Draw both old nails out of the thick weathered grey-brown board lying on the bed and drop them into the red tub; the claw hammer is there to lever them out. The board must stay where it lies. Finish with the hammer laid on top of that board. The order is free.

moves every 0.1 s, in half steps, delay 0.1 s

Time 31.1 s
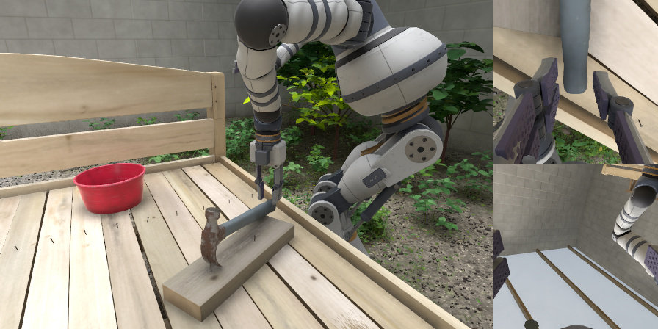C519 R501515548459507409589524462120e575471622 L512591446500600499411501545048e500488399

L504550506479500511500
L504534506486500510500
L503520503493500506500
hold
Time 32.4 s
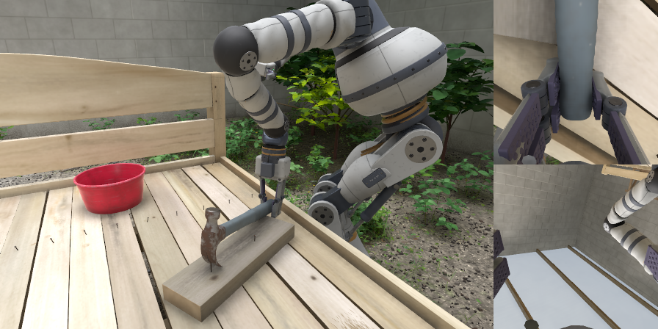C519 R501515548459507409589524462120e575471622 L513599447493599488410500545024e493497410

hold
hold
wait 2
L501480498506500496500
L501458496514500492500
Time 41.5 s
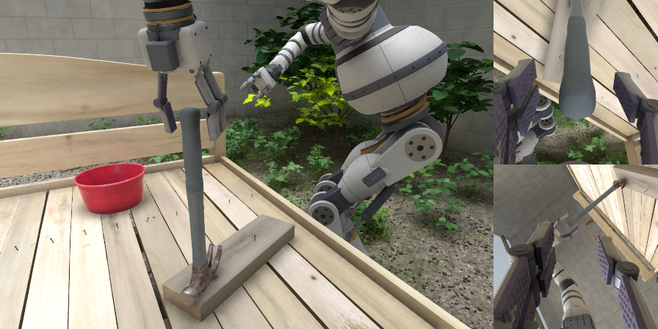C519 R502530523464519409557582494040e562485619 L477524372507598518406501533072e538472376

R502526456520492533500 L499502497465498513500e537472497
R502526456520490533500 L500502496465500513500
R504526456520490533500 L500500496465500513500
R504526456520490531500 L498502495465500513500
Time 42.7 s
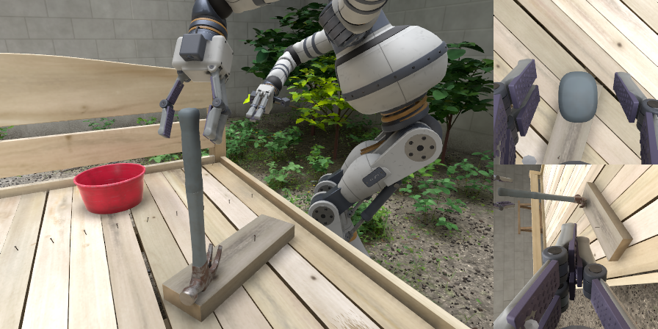C519 R503546494469533411488592537000e546504604 L475525369481581445406501533072e547462377

R502526456518486532500 L498506493465500513500
R502524456518486530500 L498504495466500511500
R504526456518486530500 L498504495466500511500
R504526456518484530500 L498504495465500513500
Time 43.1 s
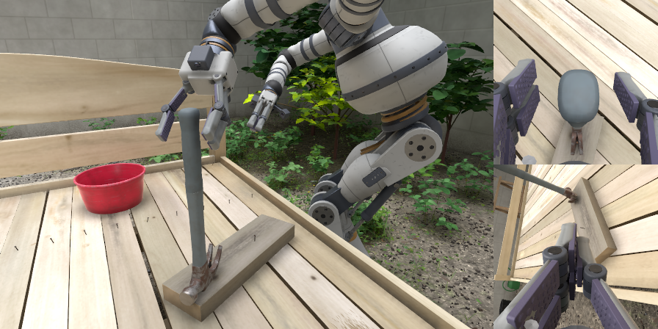C519 R504552485471537412464581546000e539507596 L475526368475564427406500533072e543464377

R504526456517484530500 L498504493463500512500
R502526456517484530500 L498506493463500512500
R504526456517484530500 L498506493465500513500
R502524456516482532500 L497504492465500513500
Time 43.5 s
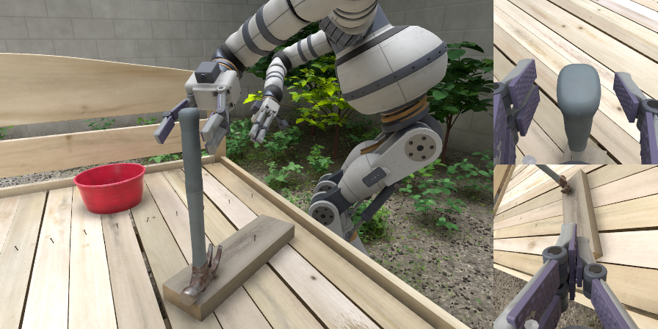C519 R504557476473541413442565549000e533508587 L475527367470540414406500533072e536470377

R502526456517482530500 L496506488465500513500
R502526456517482530500 L493508480469500509500
R504526456517482530500 L492508471471500508500
R503524458517482530500 L492508471476500508500
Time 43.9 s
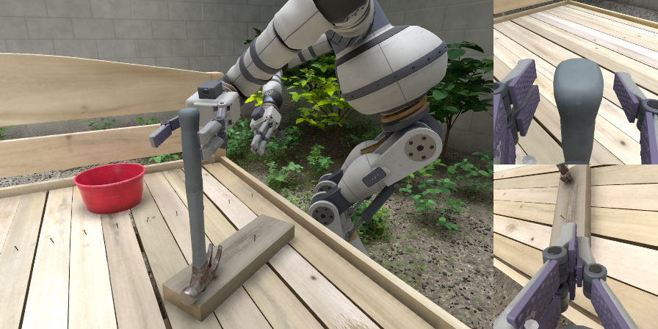C519 R505563466475545414423544546000e527508576 L473528362467517407406500533072e531478378

R504524456517480530500 L491508477483500506500
R502524456515480529500 L494504487
R502526456515480529500 L500500496497500501500
R504526456515480529500
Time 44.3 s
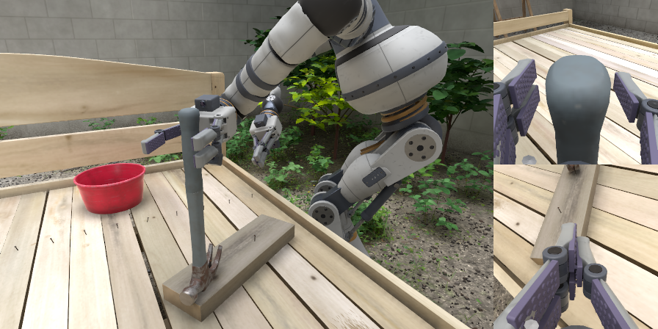C519 R505568457477549416410521538000e523506564 L472529359467509406406500533072e529480379

R504528455515480529500
R507544449512482524500
R509562443510486519500
R510568446507494511500
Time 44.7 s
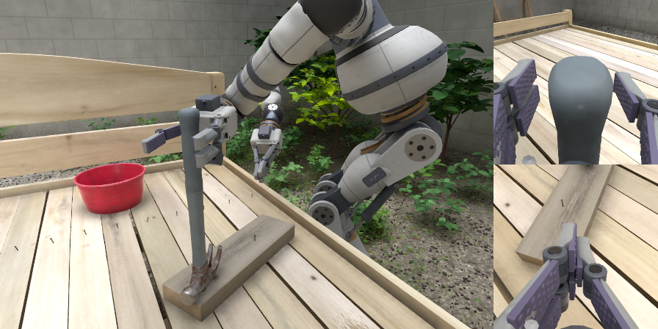C519 R506578446479552418403502526000e523510549 L472529359467509406406500533072e529480379

R511566453
R512556464
R510546474
R505526487
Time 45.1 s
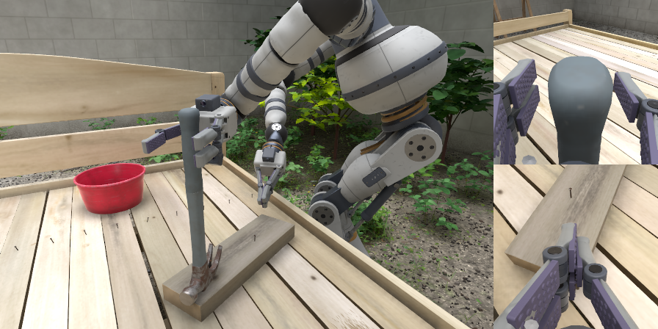C519 R508589437478553418403500525000e530521539 L472529359467509406406499533072e529480379

hold
R499502502
hold
hold
R497508501 L495502485498500499500
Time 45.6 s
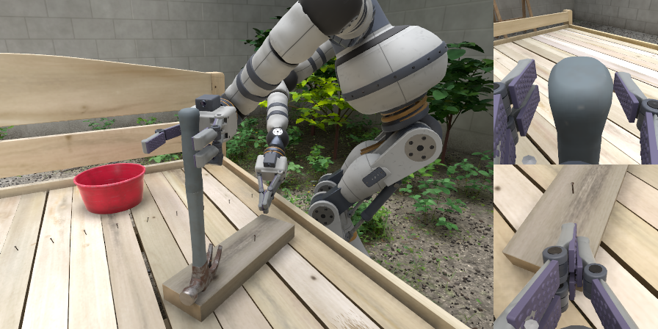C519 R508591437478553418403500526000e531521539 L472529359467509406406499533072e529480379

R494514504 L489502472
R495516502 L490502470497500501500
R497512501 L493502480
R500508500 L496502488
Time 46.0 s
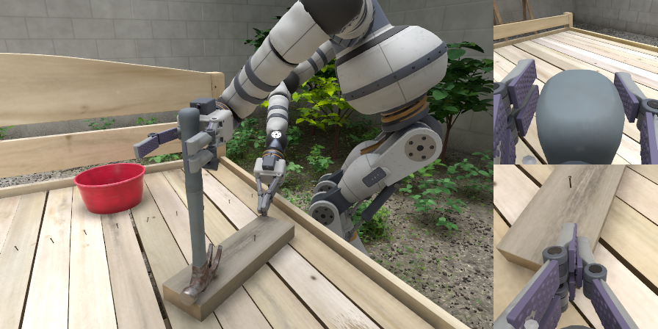C519 R507593437478553418403500526000e533524538 L470529354467507406406500533072e530480379

R500510500
L500500500
hold
hold
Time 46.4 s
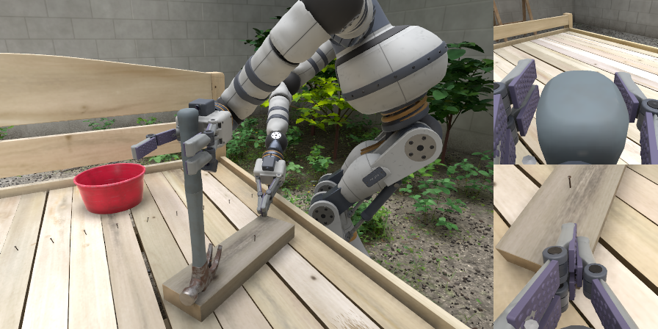C519 R507593437478553418403500526000e533525538 L470529354467507406406500533072e530480379

hold
L499500497500500500460
L499500497500500500460
L500500500500500500460
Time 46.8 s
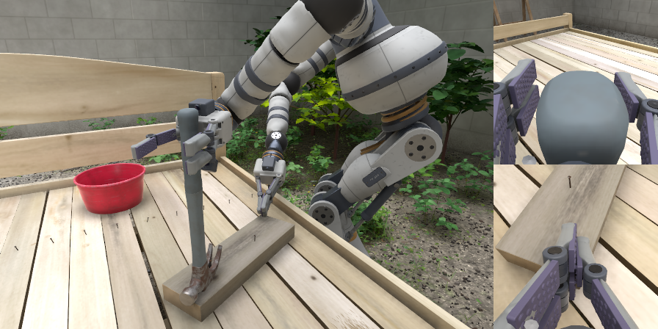C519 R507593437478553418403500526000e533525538 L470529354467507406406500533072e530480379

hold
hold
L498502499500500500460
L498502499500500500460
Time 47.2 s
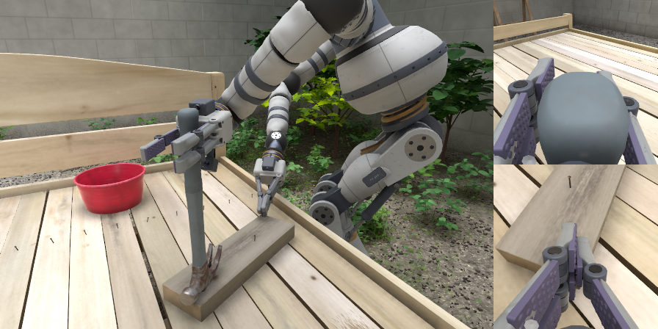C519 R507593437478553418403500526000e533525538 L470529354467507406406500533032e530480379

hold
hold
hold
hold
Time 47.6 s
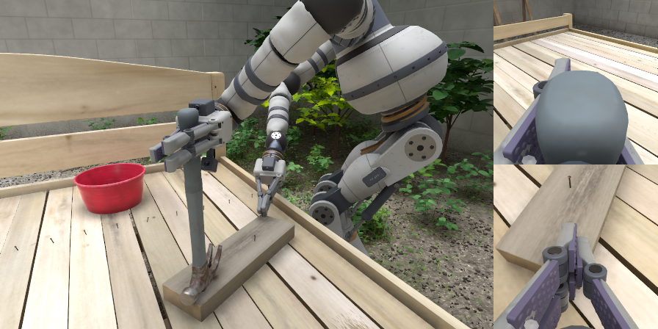C519 R507593437478553418403500526000e533525538 L470529354467507406406500533000e530480379

hold
hold
hold
hold
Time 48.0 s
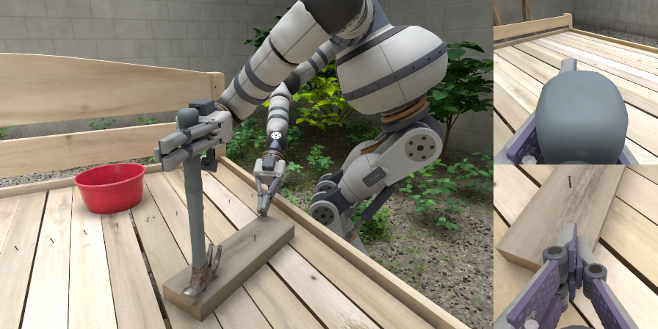C519 R507593437478553418403500526000e533525538 L470529354467507406406500533000e530480379

hold
hold
hold
hold
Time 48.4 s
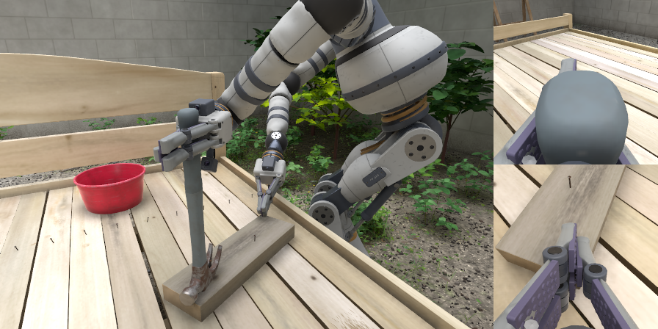C519 R507593437478553418403500526000e533525538 L470529354467507406406500533000e530480379

hold
hold
hold
hold
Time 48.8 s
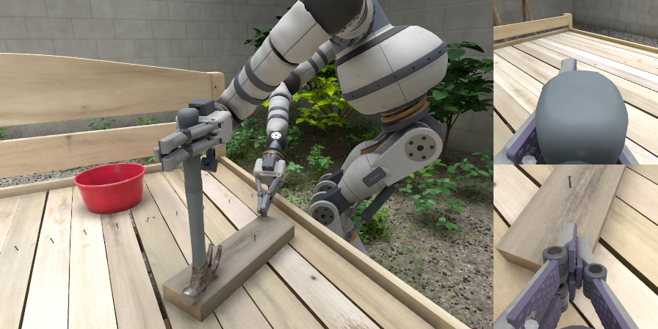C519 R507593437478553418403500526000e533525538 L470529354467507406406500533000e530480379

hold
hold
hold
hold
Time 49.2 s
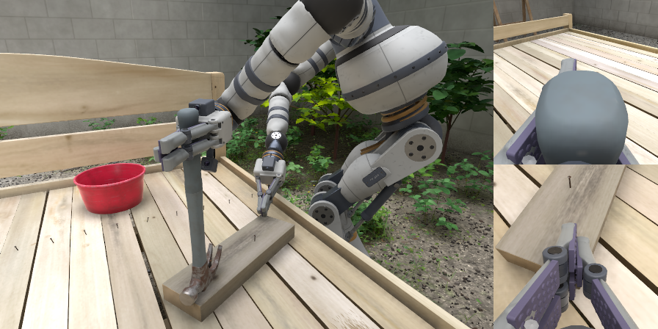C519 R507593437478553418403500526000e533525538 L470529354467507406406500533000e530480379

hold
hold
hold
hold
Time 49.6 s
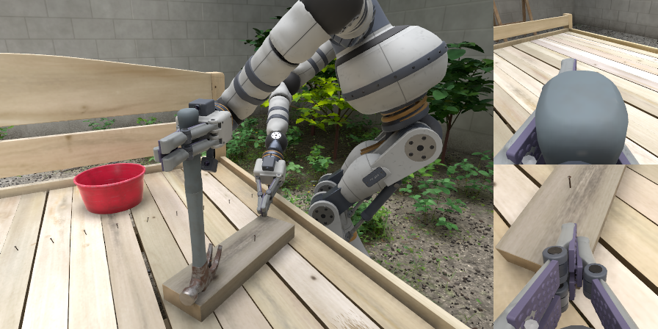C519 R507593437478553418403500526000e533525538 L470529354467507406406500533000e530480379

hold
hold
hold
hold
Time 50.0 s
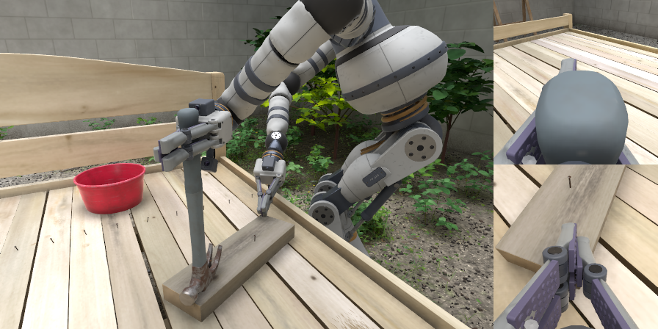C519 R507593437478553418403500526000e533525538 L470529354467507406406500533000e530480379

hold
hold
hold
hold
